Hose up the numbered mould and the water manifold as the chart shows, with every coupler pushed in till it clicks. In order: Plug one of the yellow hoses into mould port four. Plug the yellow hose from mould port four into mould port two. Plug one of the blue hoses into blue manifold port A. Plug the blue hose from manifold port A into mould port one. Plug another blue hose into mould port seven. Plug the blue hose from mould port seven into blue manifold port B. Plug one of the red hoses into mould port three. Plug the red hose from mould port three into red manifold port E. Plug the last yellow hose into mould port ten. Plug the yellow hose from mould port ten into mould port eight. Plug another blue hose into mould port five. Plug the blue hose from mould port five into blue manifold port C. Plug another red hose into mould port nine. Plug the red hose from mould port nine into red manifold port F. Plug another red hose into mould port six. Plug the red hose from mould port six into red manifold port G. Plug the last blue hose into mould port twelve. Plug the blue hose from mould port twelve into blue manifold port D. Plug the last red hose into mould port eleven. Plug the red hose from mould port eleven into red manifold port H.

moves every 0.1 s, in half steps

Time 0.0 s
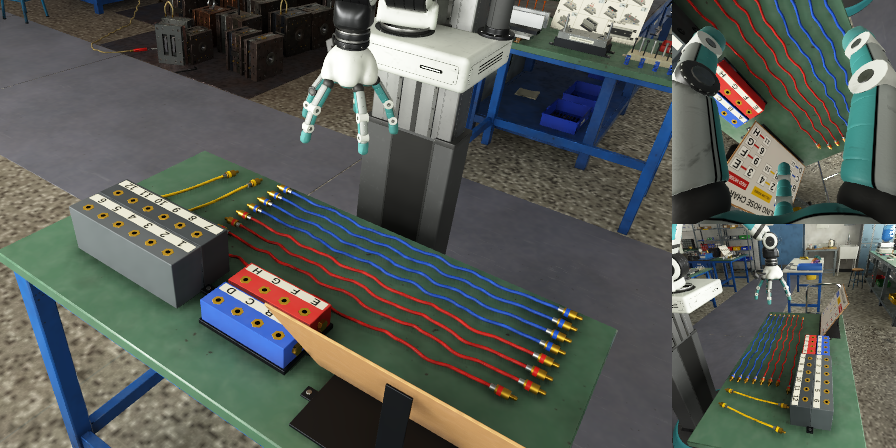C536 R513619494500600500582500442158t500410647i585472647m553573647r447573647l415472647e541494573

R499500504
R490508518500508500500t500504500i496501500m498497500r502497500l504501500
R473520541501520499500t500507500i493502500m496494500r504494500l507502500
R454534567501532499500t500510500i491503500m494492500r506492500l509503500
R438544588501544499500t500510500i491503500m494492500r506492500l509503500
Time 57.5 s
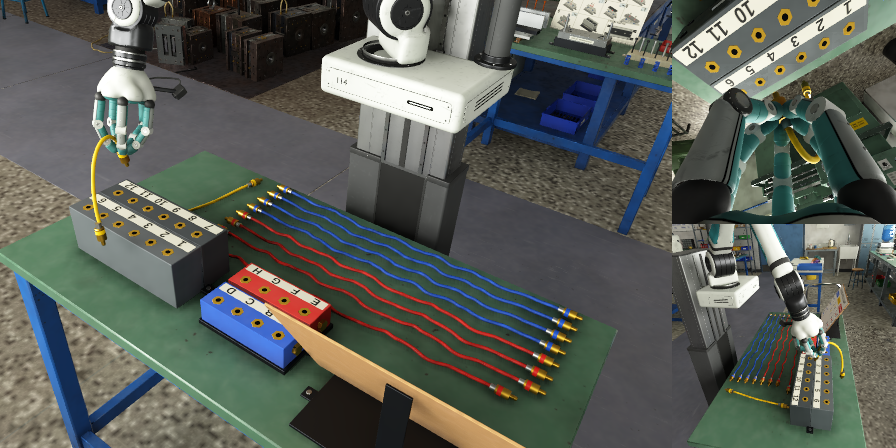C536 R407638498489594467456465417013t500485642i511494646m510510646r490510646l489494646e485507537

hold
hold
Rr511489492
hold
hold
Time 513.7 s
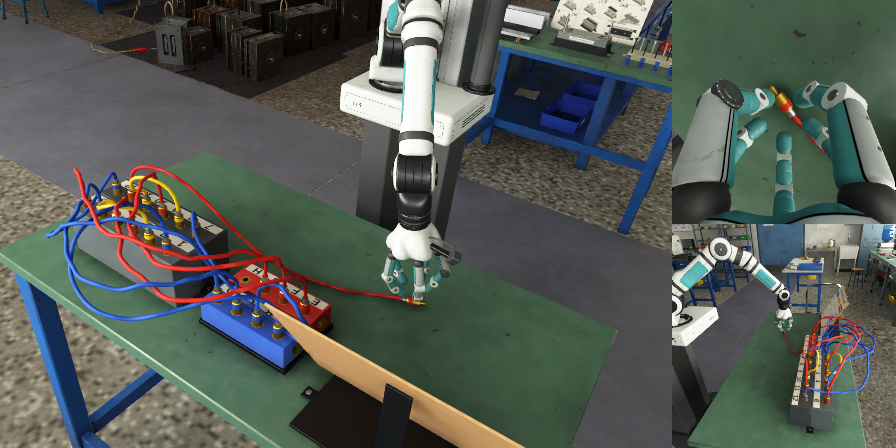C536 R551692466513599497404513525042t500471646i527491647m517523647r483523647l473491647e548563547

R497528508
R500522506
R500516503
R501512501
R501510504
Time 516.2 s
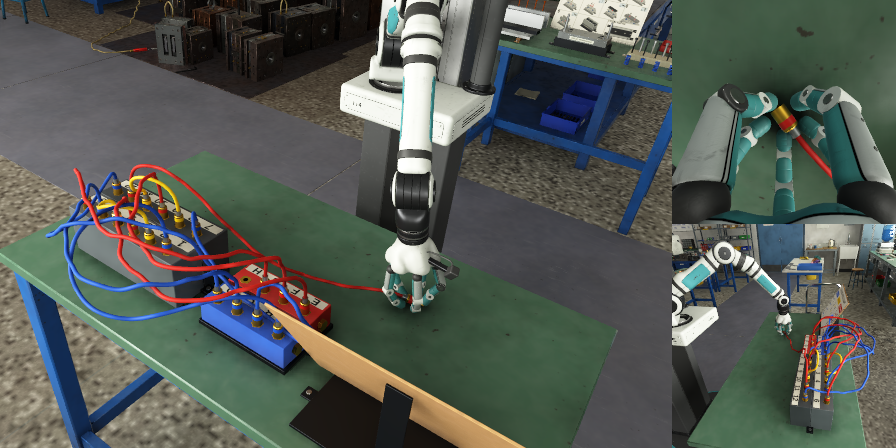C536 R552700466513599496404513525032t500476646i523493647m514519647r486519647l478493647e548567544

R499502504500500497500t500505500i494502500m497496500r503496500l506502500
R499500504499500493500t500505500i494502500m499499500r503496500l506502500
R496500504497500483500t500506499i494502499r501499499l506502499
R494500506493498473500t500503499i494502499m500500499r500500499l507502499
R493500507491500462500t500501499i494502499l502500499
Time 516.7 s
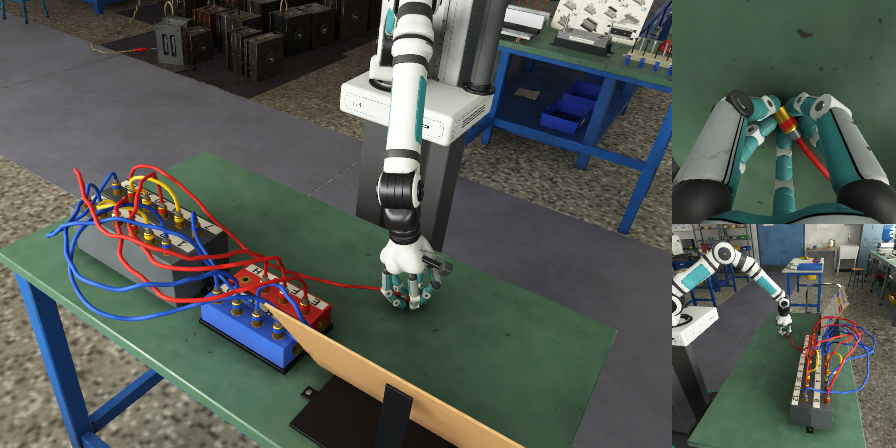C536 R552699466524597494406525524026t500480648i515495647m513518647r487517647l485496648e545567544

R493498507488500453500t500504498i497501498m497496498r504495498l505501497
R491500506488500450500i497500498
R490500504488500450500r504496499
R493500504485500450500m497498499r503498499
R493500504485500450500
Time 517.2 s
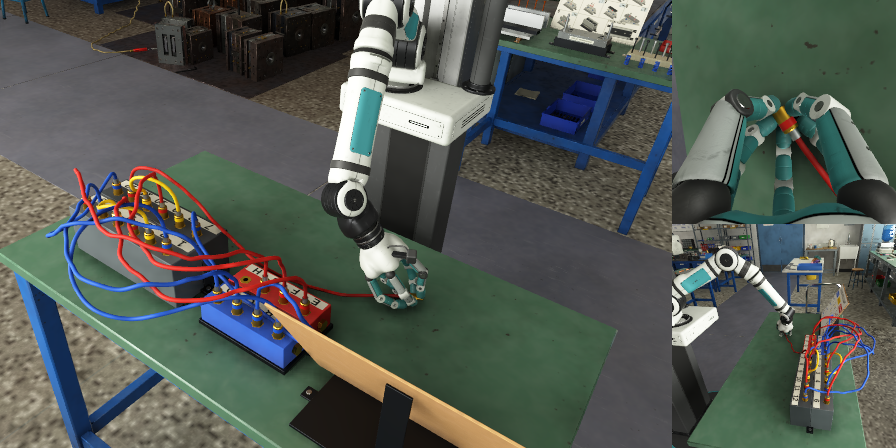C536 R551698466562576484426564519025t500480647i515495647m513517646r488515647l485496647e531573543

R493498504487500449500
R493494504487500449500
R491490506487500449500i496500498m497500500l505499498
R493488504488500456500
R496492504492500474500
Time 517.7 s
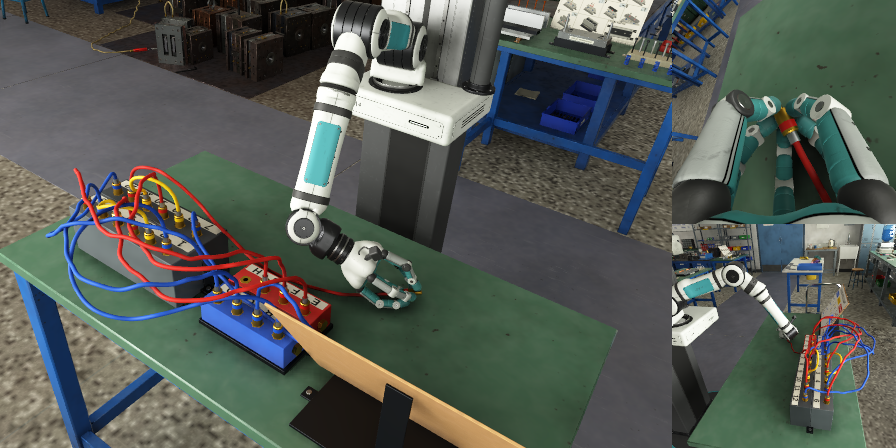C536 R550696466589541478460591510022t500481647i515496647m511516646r490515646l485496647e519588540

R499496504m499499500r501498499
Rl505499498
hold
Rt500505497i493501496m498497498r502496498l508500496
Rt500509495i488502493m495492495r505492495l513501493
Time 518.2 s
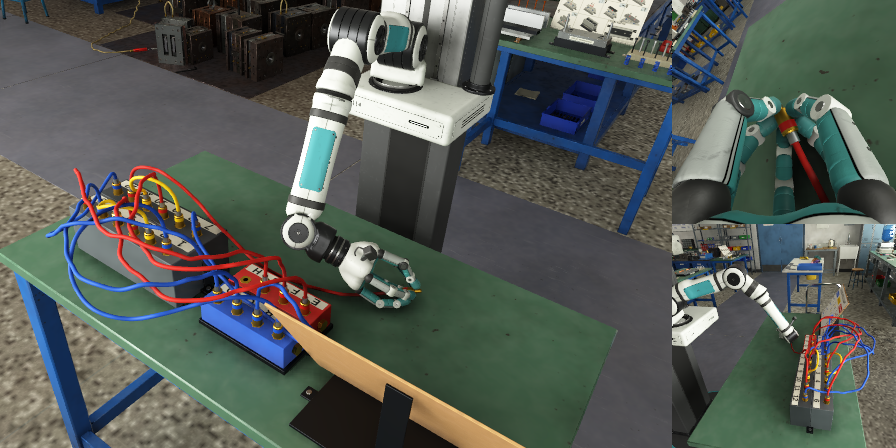C536 R549695467590537477464593509021t500482646i515496646m511516646r490514646l486496647e518590539

Rt500512494i484503490m493489492r508488492l517503490
R500498503t500511495i484502491m493490494r507489493
Rm494491495
Rm495492496r507491495
Rl517502491
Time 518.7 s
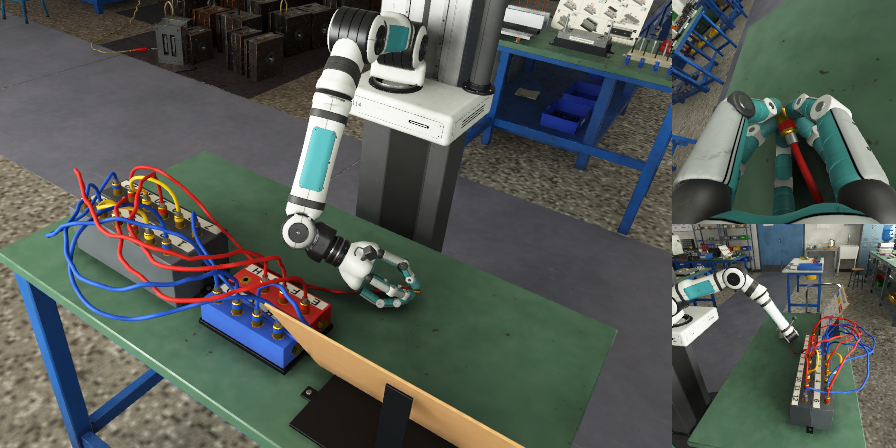C536 R549695467590537477464593509017t500483646i514497646m510514645r490513645l487496646e518590539

hold
hold
R501498504
Rt500511494i484501491r506491494
hold
hold
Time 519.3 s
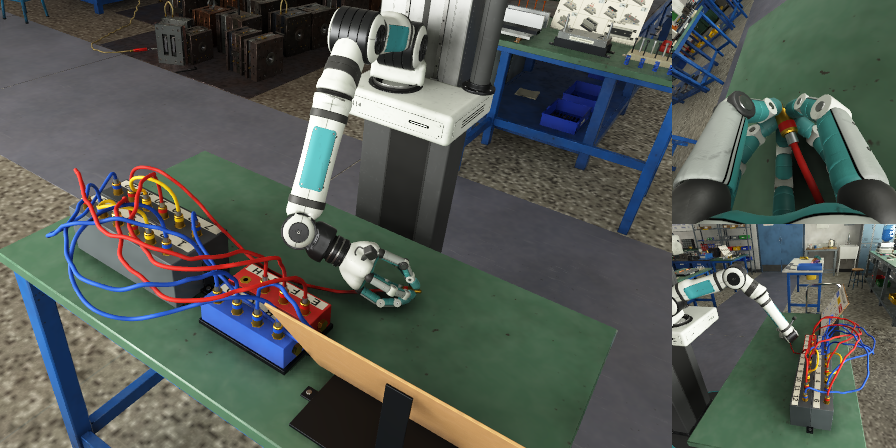C536 R550695467590537477464593509017t500483646i514496646m510514645r491512645l487496646e519590540

R500504503504500513500t500509495i485500492m496494496r505493495l515501492
R500508503507500527500t500507496i488499494m498496498r503496497l512500494
R503508503508500537500t500506497i490498495m499498499r502498498l510499495
R503510503511500540500t500505497i492499496m500499500r501499499l509499496
R501510501509500538500t500504498i493499497m501500500l508499496
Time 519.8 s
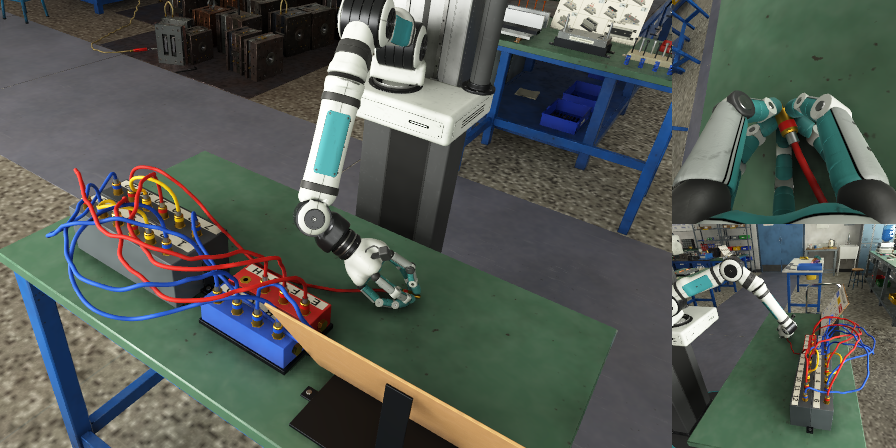C536 R550698467578559480443581514019t500482646i515496646m511514645r490513646l487496647e524581541

R501510501508500531500r500499500l507499497
R500508503505500517500t500504498i494499498m500502501l506499497
Rm499503501r500501500
Rt500504498i495499498
Rm499504501r501502501l505500498
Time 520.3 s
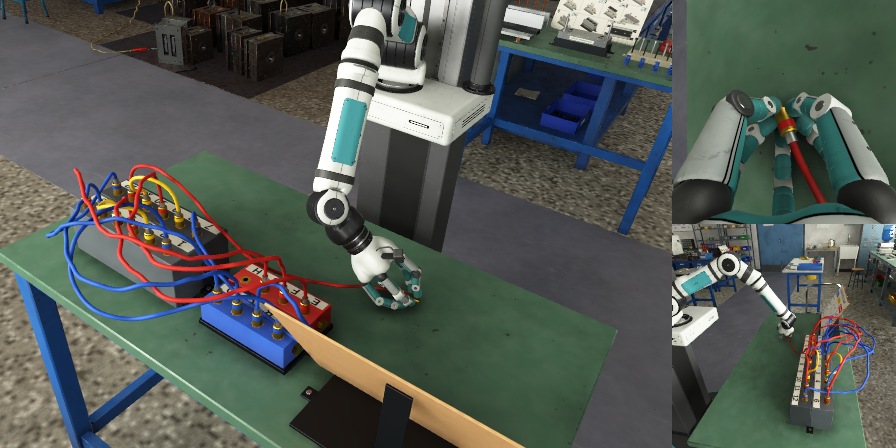C536 R550699466569570483432571517018t500481647i515495646m512512645r489512645l486495647e528576542

Rt500503499i496500499m499503501l504500499
Rt500501499i499500499m500501500r500501500l501500499
Rt500499500i501500500r500501500l500500499
Rm501501500r499501500
Ri501500500m501502500r499502500l499500500
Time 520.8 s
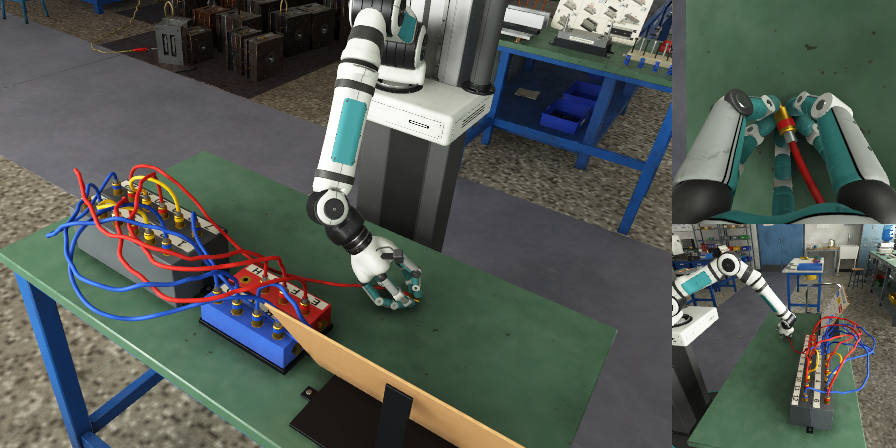C536 R549699466569570483432571517019t500480647i516495647m512511645r489511645l485495647e528576542

Rt500499500l499500500
Rt500497500i503499500m503505501r497505501l497499500
Rt500493499i508497500m506510502r494510501l491497500
Rt500490499i510496500m508516502r492515502l488496500
Rm509518502r491518502l491497500
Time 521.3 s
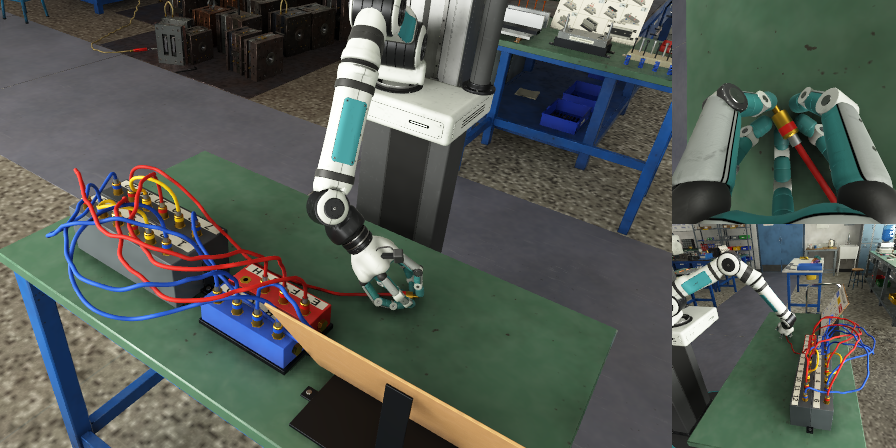C536 R550699466569571483432571517028t500473647i523493646m514514644r487514643l478492647e528576542

Rt500498500m508519503r492518503
Rm507519504r493518504
Ri501500500m506519504r494518504
Rm506519505r494518505
R501512507500500500500m506519505r495518505
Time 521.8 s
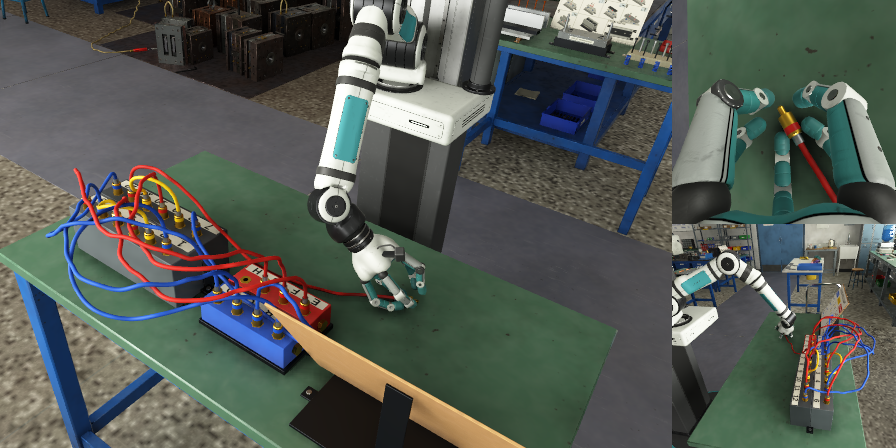C536 R550698466568571483431570517040t500471647i527491647m518521644r482520644l473491647e528576542

R501506507504500513500m506519505r495518505
R504498507508500528500m506520505r495518505
R508488506511500540500m505519505r495517505
R510482504513500545500r496514504
R508478503513500548500m502509502r498508502
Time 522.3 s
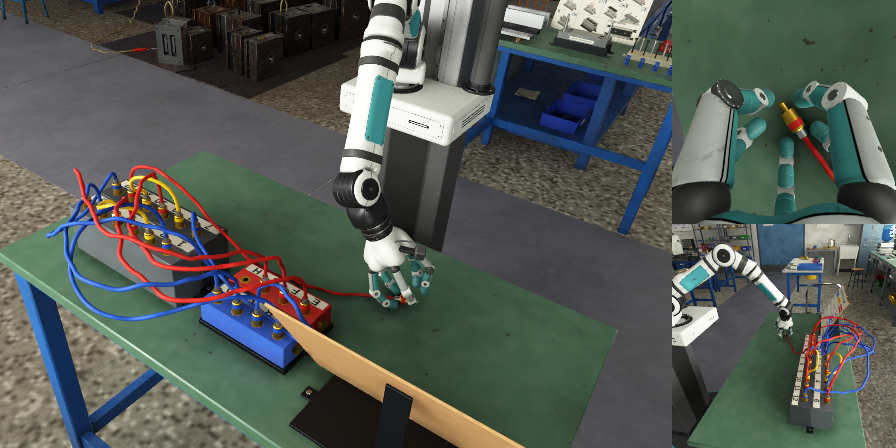C536 R550696467546588489414547522061t500471647i527491647m522538649r478536649l473491647e537567546

R510474502511500548500m499497500r502495499
R508474500509500544500m495487498r504487498
R507480502509500535500m495485497r504486497
R503490503507500521500m496488498r503491498
hold
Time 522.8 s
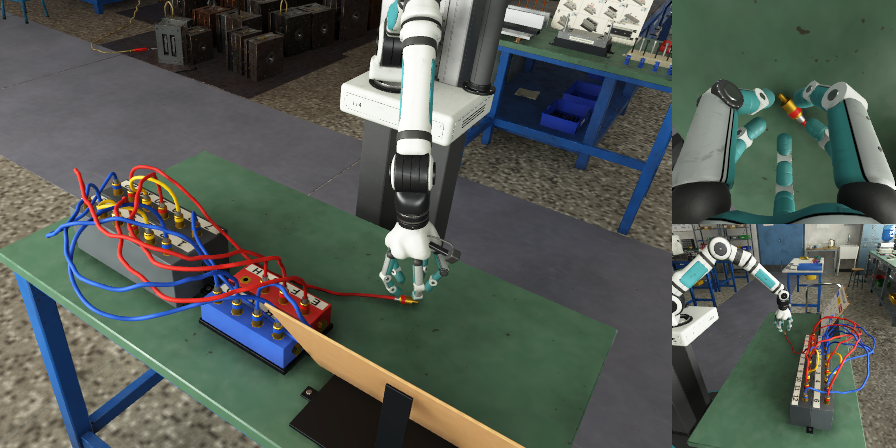C536 R551691466513599497404513524046t500471647i527491647m518526647r482525647l473491647e548562548

R500498503
Rr501499500
R499500504
R487508507499494501500
R476516507499488501500
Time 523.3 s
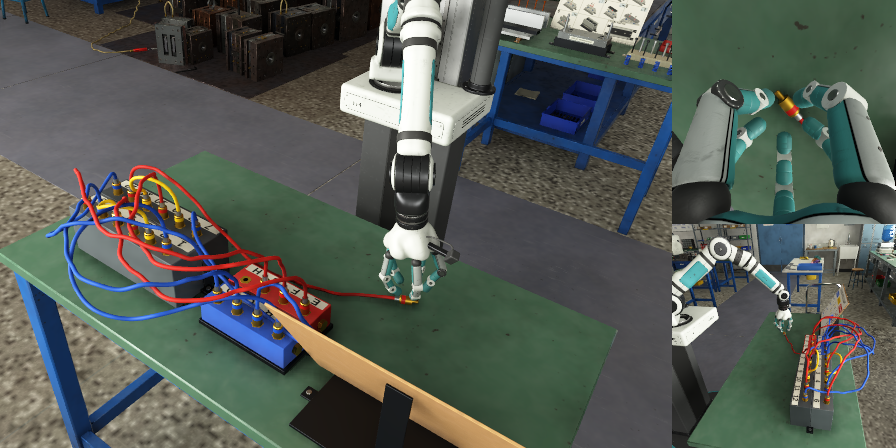C536 R549692467512599497403512521043t500471647i527491647m517524647r483524647l473491647e548562548

R480522505500490500500
R487524504500494500500
R496520504
R500514503
R503512503
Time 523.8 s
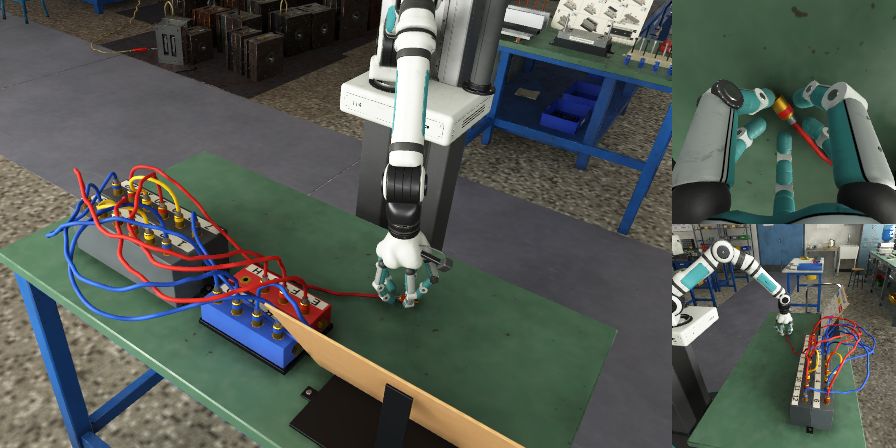C536 R547697467512599498402512517043t500471647i527491647m517524647r483524647l473491647e546565545

R501512504
R501510504
R503508503
R501506501
R501506501
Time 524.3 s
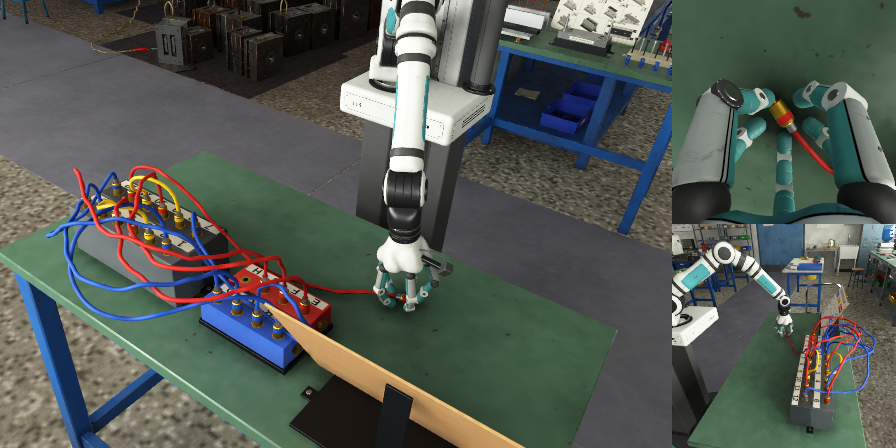C536 R548699467512599498402512517043t500471646i527491647m517524647r483524647l473491647e547566544

hold
hold
R500502503
Rt500501500
hold
Ri499500500m498498500r501498500l502501500
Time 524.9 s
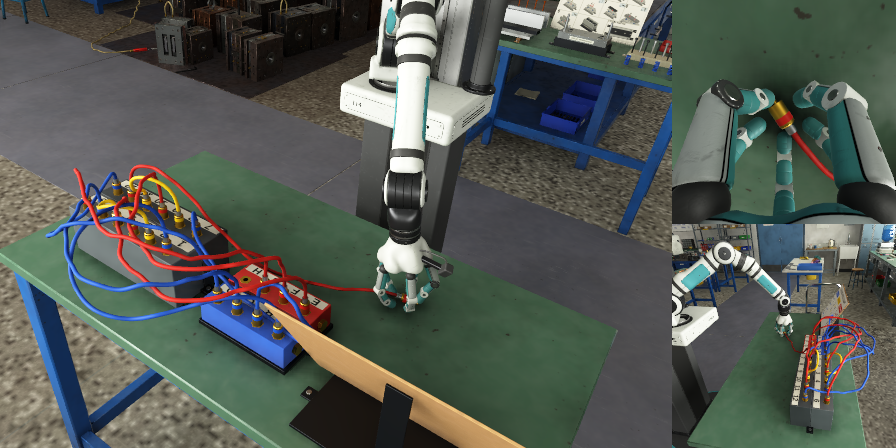C536 R548700467512599498402512517042t500471646i527491647m517523647r483524647l473491647e547567544

Rt500505500i495501500m496495500r503495500l505502500
R500502503499500499500
Rt500505500i495502500m496495500r503495500l505502500
R499502504t500505500i495502500m496495500r503495500l505502500
R497502503499502496500t500505500i495502500m496495500r504495500l505502500
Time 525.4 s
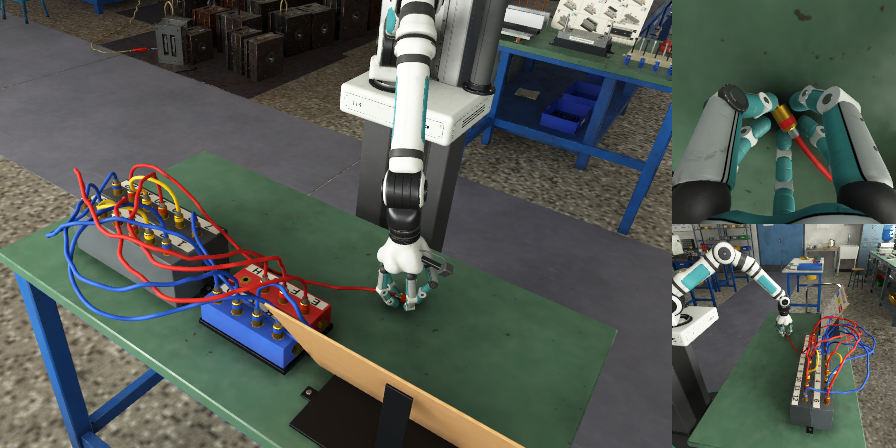C536 R548700467513599497402513517029t500476647i522493647m513518647r487518647l479493647e546567544

R496502504499502490500t500499500i495502500m499499500r504495500l505502500
R497502506497504480500t500499500i495502500m500500499r501500499l505502500
R497500506495508472500t500500499i495502500l506502500
R494500506492510466500i495502499r500501499l506501499
R493498507491508462500i499500500l506502500
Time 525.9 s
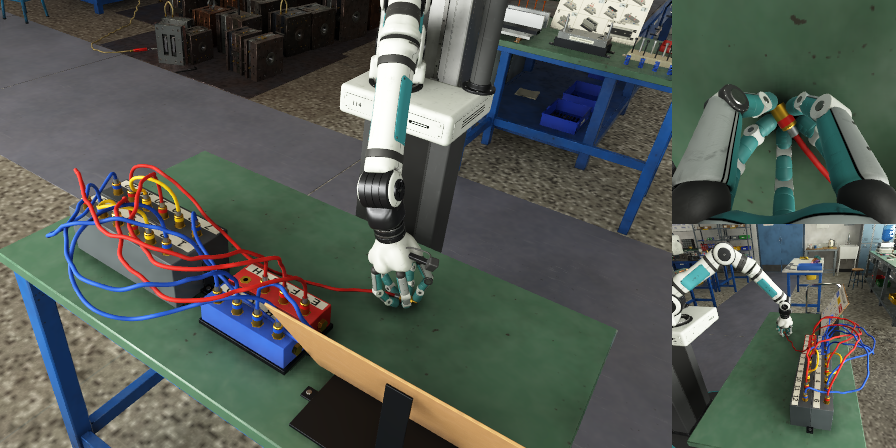C536 R547699467532594492408533522028t500475647i516495647m512517646r488516646l485496648e540567545

R494500506489508460500t500503499i496501498m498497499r502497499l504501498
R493500504489510460500
R494500506489510460500
R494500506486510460500m497498499l504501497
R494500506486510460500
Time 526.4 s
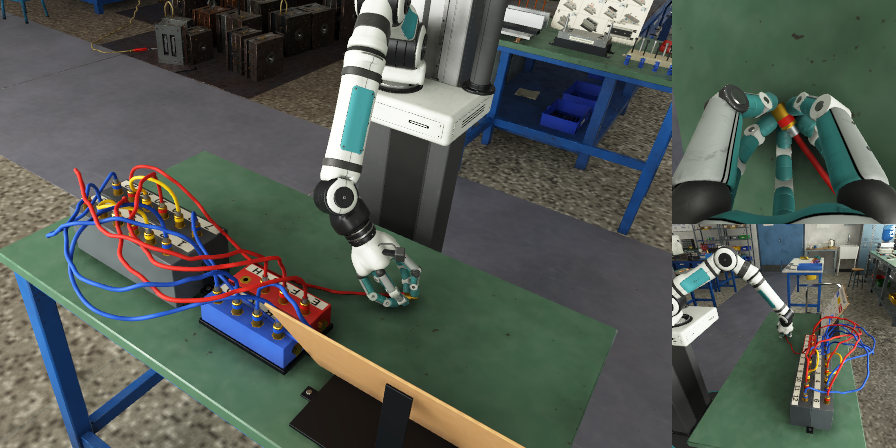C536 R547698467562576479428565524026t500476647i516495647m512515646r489515646l485496647e529572544

R494498506486510460500m497499499
R494496506485510462500
R494494506484510463500
R496492507484510463500i496501497r501500499l504500498
R496490507485508464500
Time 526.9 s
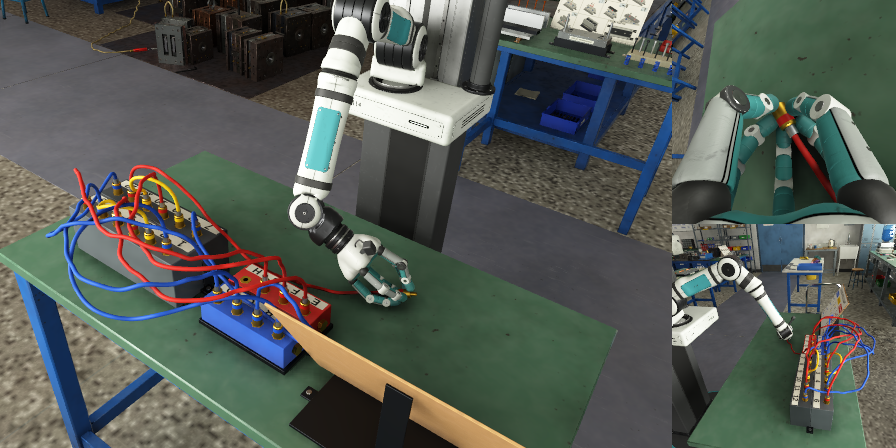C536 R546696467580547464456588519024t500478646i516495647m511516646r489514646l485496647e519581543

R497492506489506477500i496501498m499498499r501499499
R499496504
hold
hold
Rt500502499i494502497m497497498r502498499l505501497
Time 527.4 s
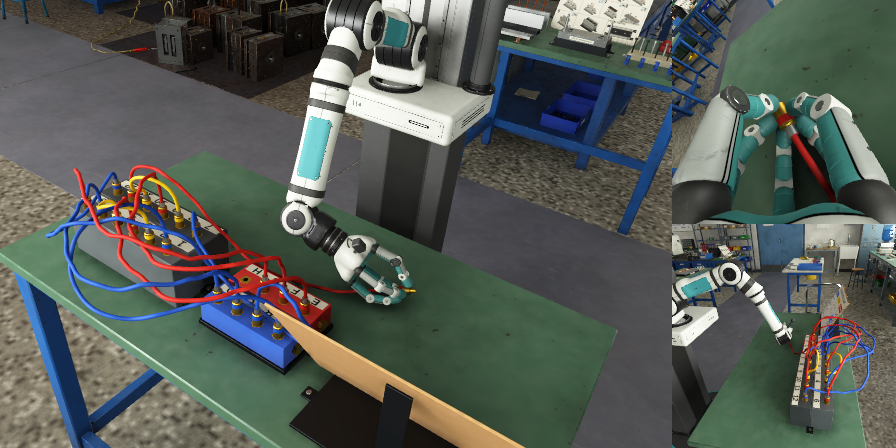C536 R546695467584538460466593515023t500478646i516495647m512515646r490514645l486496647e517584542

Rt500506498i490503495m495493496r505494497l510503495
Rt500509495i485505491m492489492r508490493l515504491
Rt500508496i484505491m492489493
Rt500505497i484505490l515503491
Rt500503499m493492495l516503491
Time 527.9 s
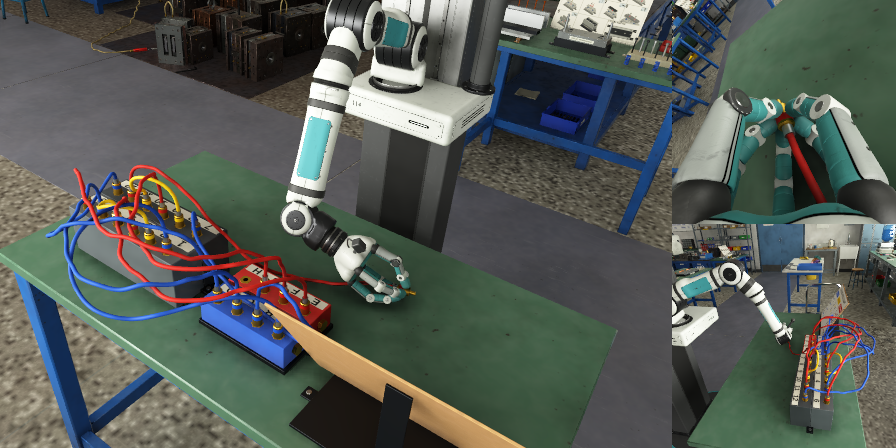C536 R546695467584537460466593515014t500484643i515496646m510512644r491511644l487497646e517584542

Rm493493495
Ri485505491r507493495l515503491
hold
R500494503499498501500l516503491
R501468504490494518500
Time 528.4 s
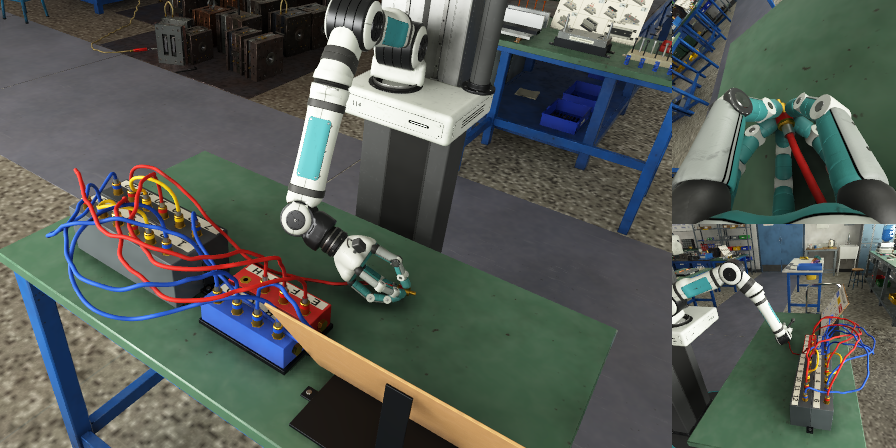C536 R546695467584538460465593515015t500483644i515496646m509512644r491511644l487497646e517584543

R499440504481490538500
R487428507474486551500i484504491
R470436512472482555500l516503490
R449452516474478559500m493493495
R433464520476476559500i484505490
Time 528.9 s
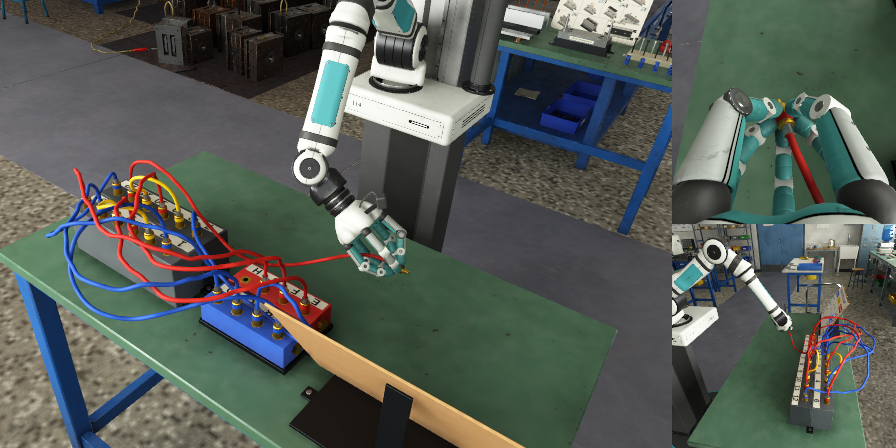C536 R539681469566563460428568488015t500483644i515495646m509512644r491511644l487497646e524561555

R423474524479474559500
R419480526482472559500
R418484527484468558500
R416484526486466558500
R418484527491466559500t500502499
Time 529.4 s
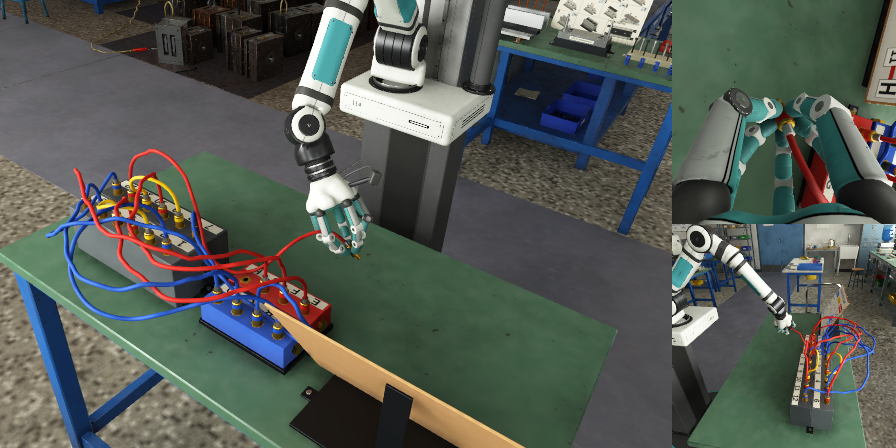C536 R516676476537585461412519457015t500483644i515496646m509512644r491511644l487497646e526549566

R418484527493466559500r508494495
R416484526498464558500
R416486526501464558500m493494495
R413486528503464558500
R413488523506466552500
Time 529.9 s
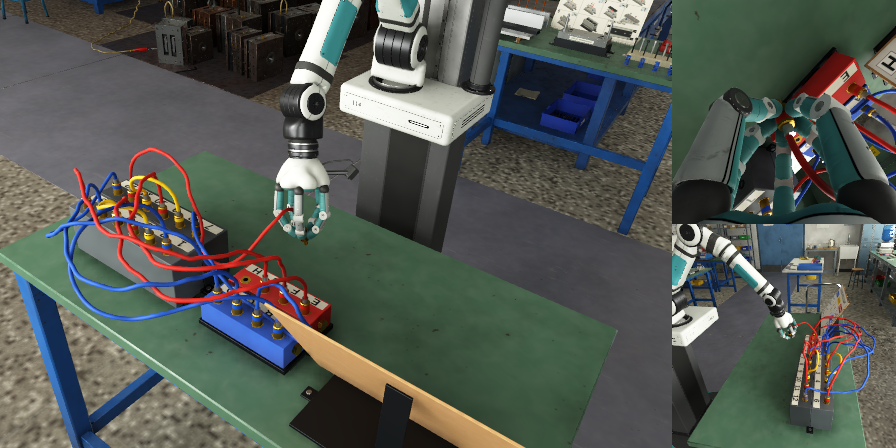C536 R492672482500594465434474429015t500483644i515495646m509512644r492511644l487497646e529544573

R418496487505478534500
R427504451
R436508434t500505497i484505491m493491494r507491494l515504491
R446506433
R456506440499500501500t500505498
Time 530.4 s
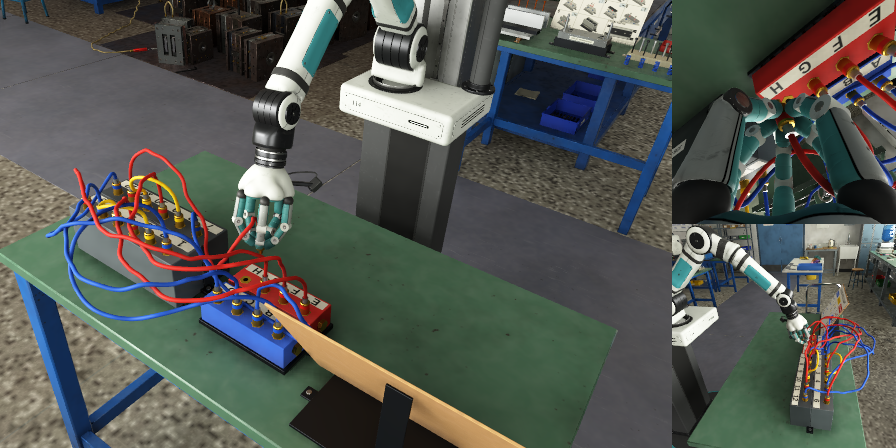C536 R473672470490594467446467422014t500484643i515495646m510512644r492511644l487497646e522552564

R464504451
R478502474
R492500494
hold
hold
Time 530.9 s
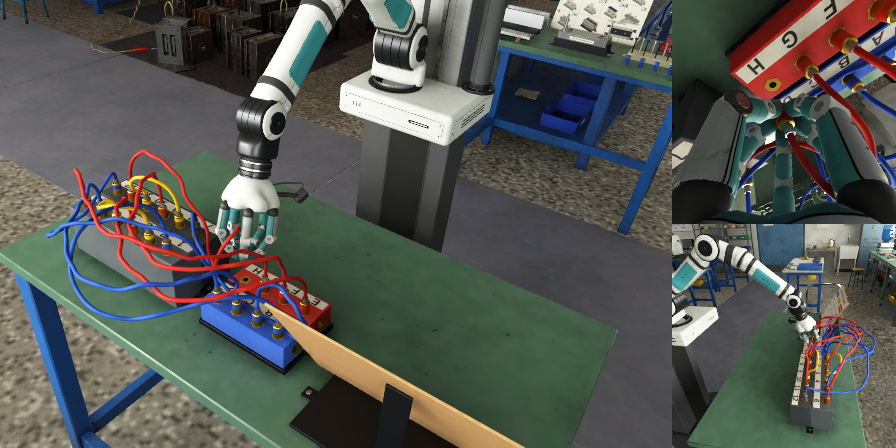C536 R468673463489594467446467422014t500484644i515495647m510512644r492511644l487497646e519558560

R500512503
R501522501499500499500
R501528501497500497500
R500526503
R499520504
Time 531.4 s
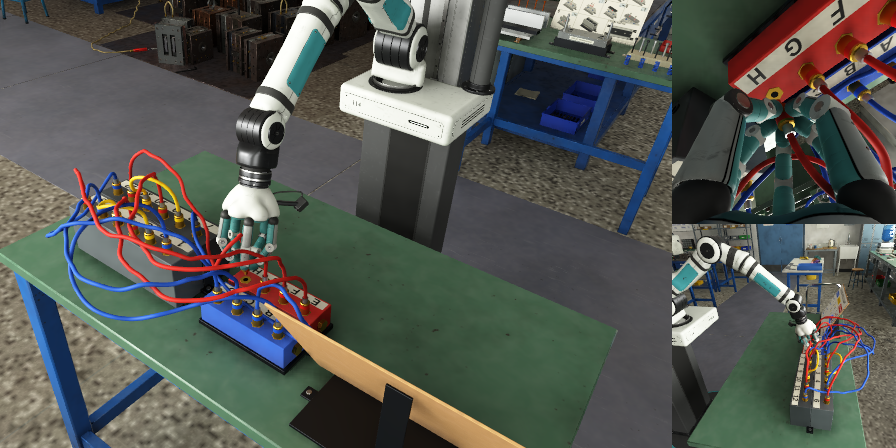C536 R468678463490594466446466423014t500484644i515495647m510512644r491511644l487497646e518560558

R500514503
R500512503
R500510503
R500510503
R500510503
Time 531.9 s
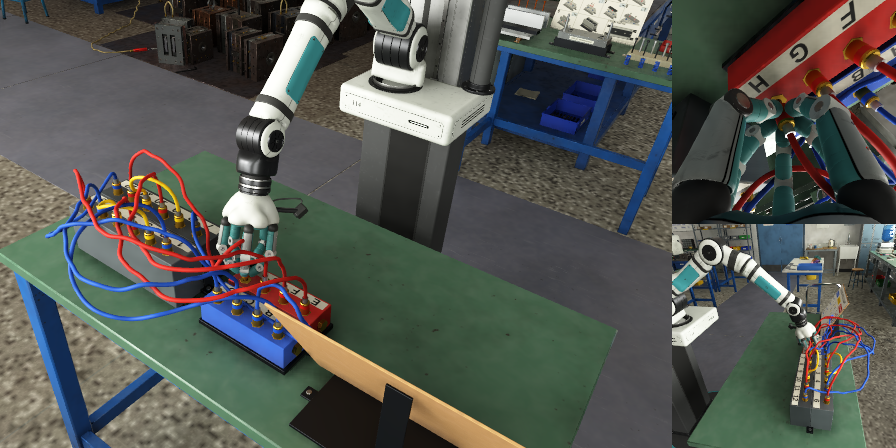C536 R468682463490593466446466423014t500484644i515495647m510512644r491511644l487497646e517562557

hold
hold
hold
R500506503499500499500t500512493i475508483m486483487r513484487l525506484
R500508503497500497500t500521486i464512469m480474474r519475475l536510470
R500510503t500522484i462512466m479472471r520473472l537510467
